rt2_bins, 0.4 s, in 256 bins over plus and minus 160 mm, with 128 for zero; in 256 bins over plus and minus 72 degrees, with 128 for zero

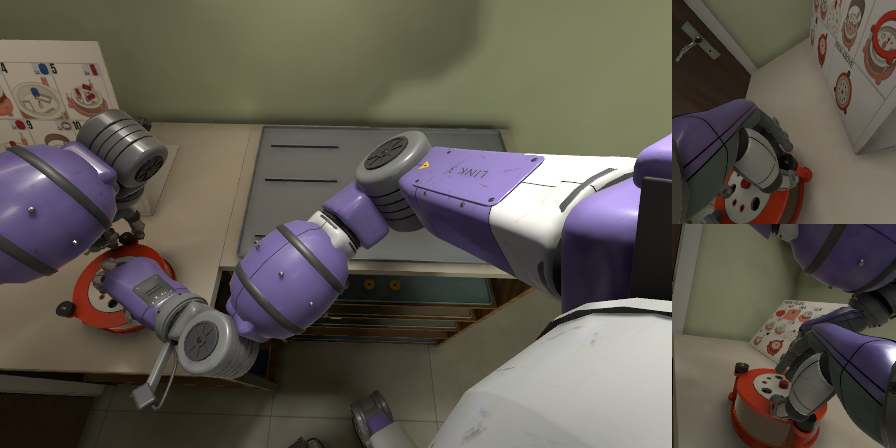R 412 180 72, 44 51 -74, 81 14 57, 29, tips 16 25 122, 24 70 126, 7 70 125, -10 40 66. L 523 157 66, 0 2 -100, -25 -97 -2, 26, tips 15 -27 125, 24 -67 126, 6 -68 125, -10 -40 66. Base. Head -29 60. Camera 129 -33 535, 44 -25 -86, -49 -87 0

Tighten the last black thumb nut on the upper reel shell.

0 128 128 128 128 128 128 119 128 130 128 128 128 128 128 128 128 128 128 128 128 128 128 128 128 127 251 129 117 125 127 133 127 128 133 126 128 128 126 128 128 128 128 128
